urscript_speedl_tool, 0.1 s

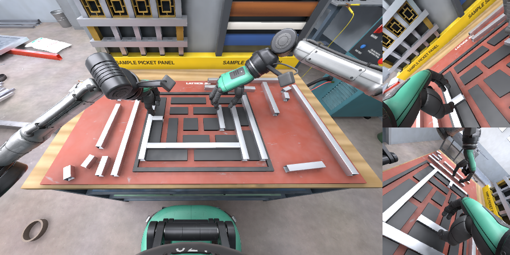R 119 338 322, 0 100 0, -100 0 0, 32, tips 14 23 124, 24 70 126, 6 70 125, -10 41 66, -21 39 59. L -132 339 312, 0 100 0, -2 0 -100, 32, tips 15 -23 124, 24 -70 125, 7 -71 125, -10 -40 66, -22 -39 59. Base. Head 0 41. Camera 426, 0 83 55, 100 0 0

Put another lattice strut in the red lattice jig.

speedl(in_tool([0.004, 0.002, 0.002, 0.00, 0.00, 0.00]), a=5) # right
rq_move(169) # right
set_thumb([0.000, 0.000, 0.000]) # right
set_index([0.000, 0.000, 0.000]) # right
set_middle([0.000, 0.000, 0.000]) # right
set_ring([0.000, 0.000, 0.000]) # right
set_little([0.003, -0.001, 0.014]) # right
speedl(in_tool([-0.003, 0.000, 0.001, 0.00, 0.00, 0.00]), a=5) # left
rq_move(169) # left
set_thumb([0.000, 0.000, 0.000]) # left
set_index([0.000, 0.000, 0.000]) # left
set_middle([0.000, 0.000, 0.000]) # left
set_ring([0.000, 0.000, 0.000]) # left
set_little([0.000, 0.000, 0.000]) # left
set_base([-0.015, -0.113, 0.00])
set_head([0.00, 0.00])
